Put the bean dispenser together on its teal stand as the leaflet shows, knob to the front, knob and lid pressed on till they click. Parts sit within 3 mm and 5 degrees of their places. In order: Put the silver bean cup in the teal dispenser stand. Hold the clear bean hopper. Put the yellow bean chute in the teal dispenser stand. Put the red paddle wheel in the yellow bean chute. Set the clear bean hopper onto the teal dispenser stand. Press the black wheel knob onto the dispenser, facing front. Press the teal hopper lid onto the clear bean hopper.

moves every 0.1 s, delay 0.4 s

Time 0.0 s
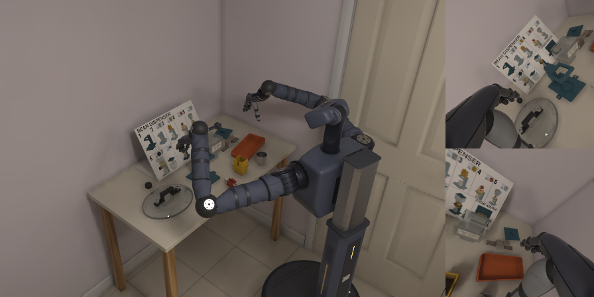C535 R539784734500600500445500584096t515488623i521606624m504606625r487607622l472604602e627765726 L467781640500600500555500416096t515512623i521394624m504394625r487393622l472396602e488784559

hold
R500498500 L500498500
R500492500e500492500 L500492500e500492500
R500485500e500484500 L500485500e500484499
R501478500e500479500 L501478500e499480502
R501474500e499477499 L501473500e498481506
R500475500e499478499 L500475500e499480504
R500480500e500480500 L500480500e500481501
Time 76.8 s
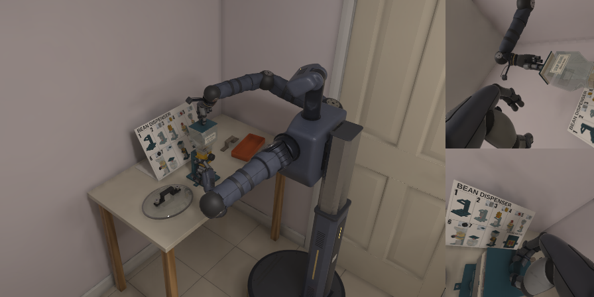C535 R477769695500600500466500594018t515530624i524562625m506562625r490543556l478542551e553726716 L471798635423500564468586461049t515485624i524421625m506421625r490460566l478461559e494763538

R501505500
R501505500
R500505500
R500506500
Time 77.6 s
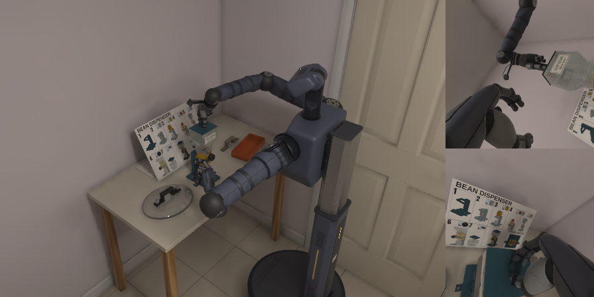C535 R478773695498600499466500594018t515530624i524562625m506562625r490543556l478542551e554728718 L471798635423500564468586461049t515485624i524421625m506421625r490460566l478461559e494763538

R500511500
R500513500
R500515500
R499501501500500499500
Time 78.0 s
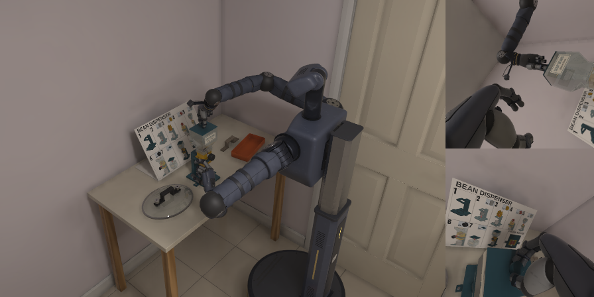C535 R478774695497600500467499594017t515530624i524562625m506562625r490543556l478542551e553729718 L472798635423500564468586461049t515485624i524421625m506421625r490460566l478461559e494763538

R499500501
hold
hold
hold
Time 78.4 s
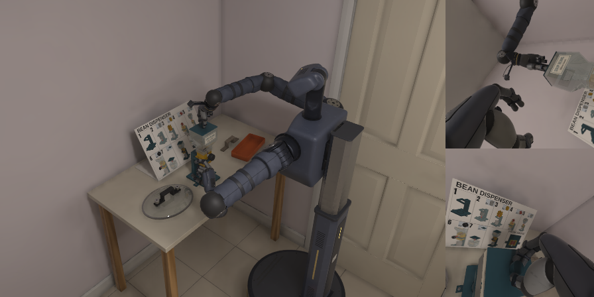C535 R478774695497600500467499594018t515530624i524562625m506562625r490543556l478542551e553729718 L472798635423500564468586461049t515485624i524421625m506421625r490460566l478461559e494763538

hold
R500501500
hold
hold
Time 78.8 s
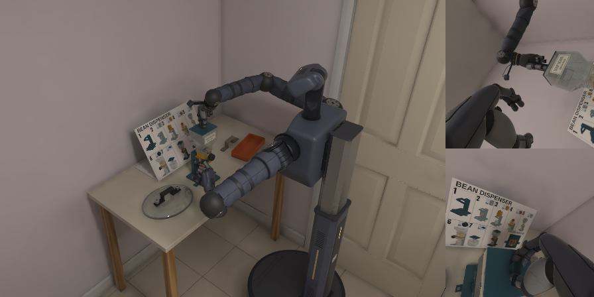C535 R478774695498600500467499594018t515530624i524562625m506563625r490543556l478542551e553729718 L472798635423500564468586461049t515485624i524421625m506421625r490460566l478461559e494763538

R500500500t502516495i499492498m500493497
Rt500506498i500497499m500497499
Rt500499500i500501500m500501500
Rt500498500i500502500m500502500
Rt500497500i499503500m500503500
R500499500t500496500i500504500m500504500
R500494500t500491500i500509500m500510500r500498504l501498502
R501486500t500493500i500508500l500498505
